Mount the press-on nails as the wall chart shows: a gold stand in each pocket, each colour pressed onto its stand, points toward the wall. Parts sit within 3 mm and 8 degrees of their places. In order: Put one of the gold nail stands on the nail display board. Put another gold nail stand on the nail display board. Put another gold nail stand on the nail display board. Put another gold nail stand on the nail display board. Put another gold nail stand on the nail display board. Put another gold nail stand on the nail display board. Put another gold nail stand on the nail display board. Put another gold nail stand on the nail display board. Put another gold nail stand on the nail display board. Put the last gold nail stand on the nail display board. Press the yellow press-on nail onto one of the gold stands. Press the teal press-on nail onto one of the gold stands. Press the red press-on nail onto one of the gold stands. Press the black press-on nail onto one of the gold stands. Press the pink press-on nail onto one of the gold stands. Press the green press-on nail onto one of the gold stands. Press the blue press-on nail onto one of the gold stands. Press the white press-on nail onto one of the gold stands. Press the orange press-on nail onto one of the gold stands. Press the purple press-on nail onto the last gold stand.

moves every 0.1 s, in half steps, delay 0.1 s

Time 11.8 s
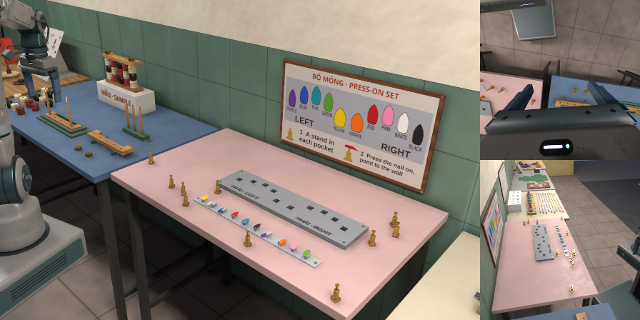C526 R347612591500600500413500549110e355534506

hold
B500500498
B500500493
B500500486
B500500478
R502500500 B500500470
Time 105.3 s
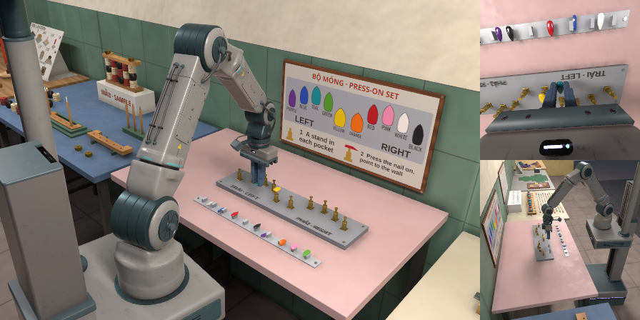C526 R515667556500600499429500570013e480552500

R527500583
R520508564
R512514539502498500500
R506514519
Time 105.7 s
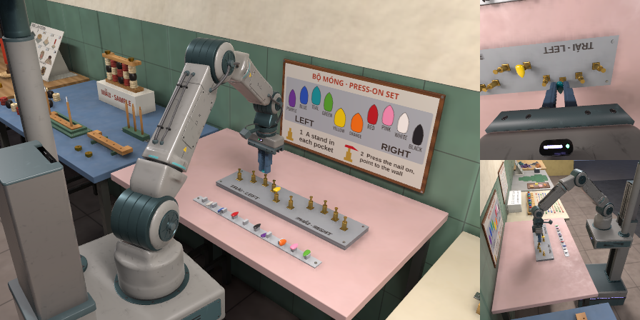C526 R521666574500600500429500570013e484561510

R504512504
R502508500
hold
hold
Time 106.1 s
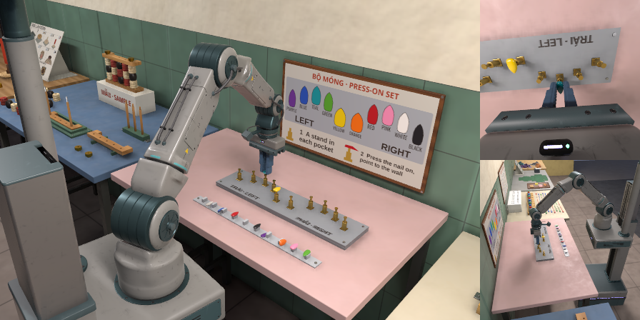C526 R522669576500600500428499569013e485564512

hold
R498504498
R498508498
R498516500
R500520500
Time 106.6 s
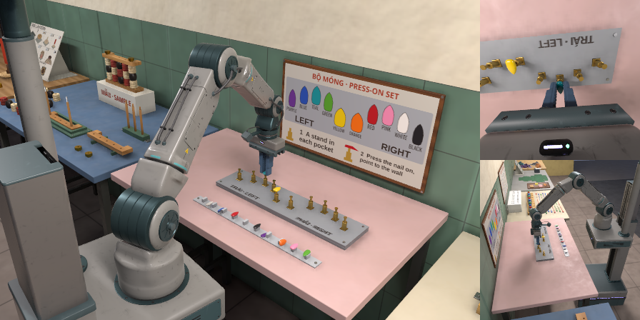C526 R522670576500600500428499569013e485564512

R500516500
hold
R500514500498500500500
hold
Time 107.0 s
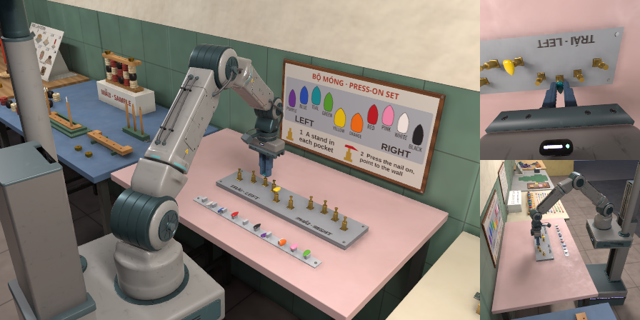C526 R522671576500600501428499569013e485565512

hold
R500504498
R500494498
R500490500
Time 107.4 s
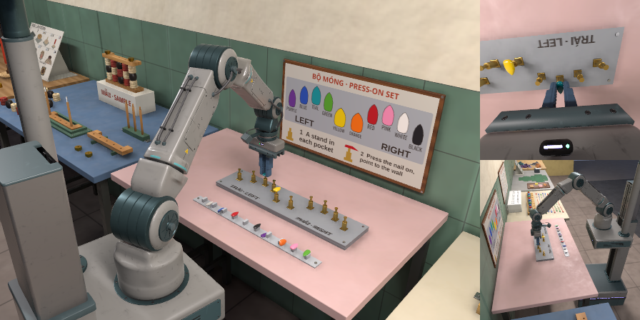C526 R522671576500600500428500569013e485565513

hold
hold
hold
hold
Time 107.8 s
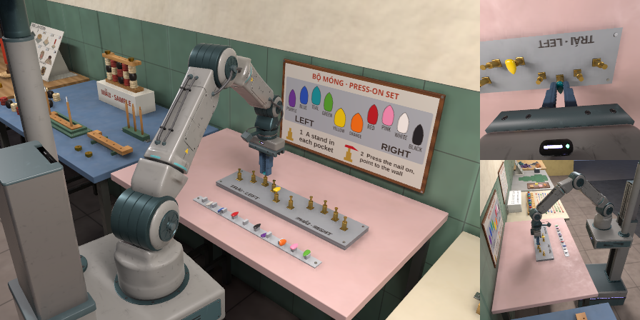C526 R522670576500600500428500569013e485564512

hold
hold
R500504500
R500510500
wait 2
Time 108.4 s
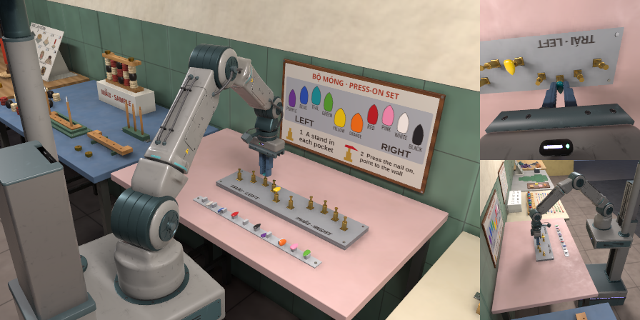C526 R522671576500600500428500569013e485565512

hold
R500502500500500500517
hold
hold
hold
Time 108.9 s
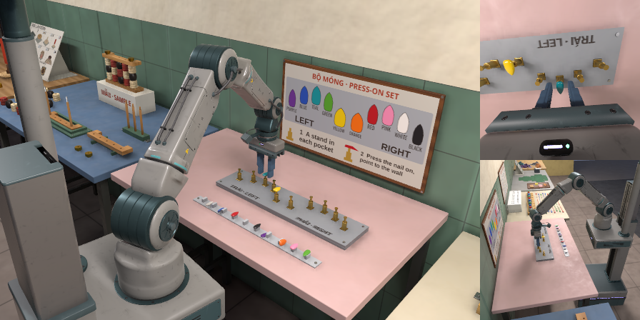C526 R522671576500600500428500569030e485565513

R498488496e490492497
R497468492
R486458477
R472464449
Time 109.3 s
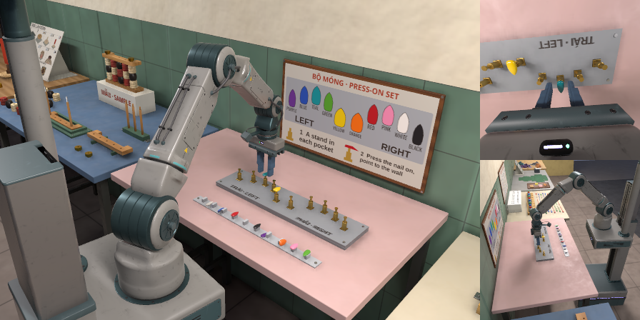C526 R521668575500600500428500569030e483563512

R460478428
R453496417
R452512413
R452520411
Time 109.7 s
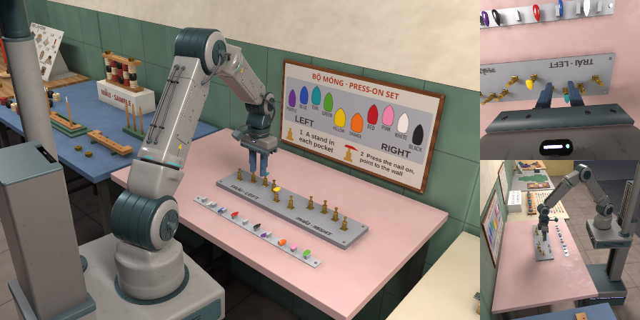C526 R514664562500600500428500569030e478552501

R452522411
R452526413
R455530422
R462532432
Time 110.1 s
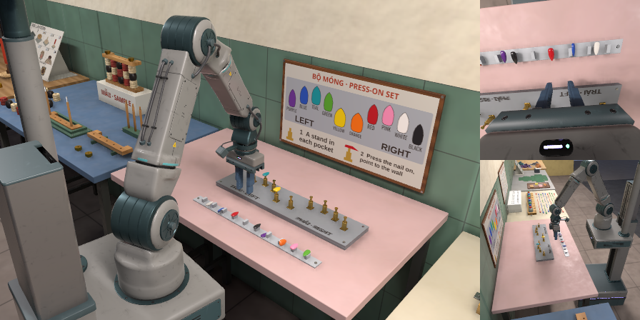C526 R503669543500600500428500569030e473545492

R472530449
R483524470
R491520487
R498514496
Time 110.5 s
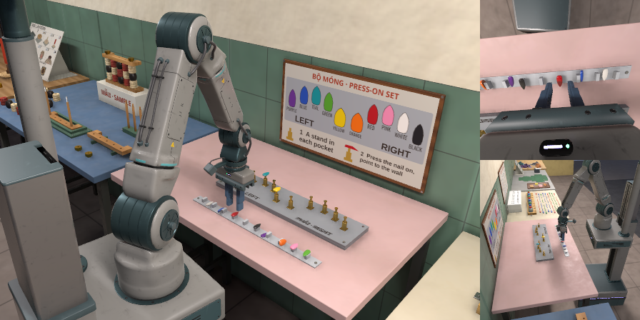C526 R497675532500600500428500569030e472543490

R500508500
hold
hold
hold
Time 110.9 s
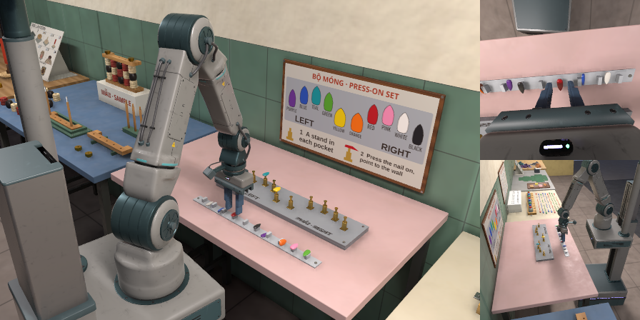C526 R496677531500600500428500569030e472544491

R502508500
R502516502
R502518502500498500500
R502514500
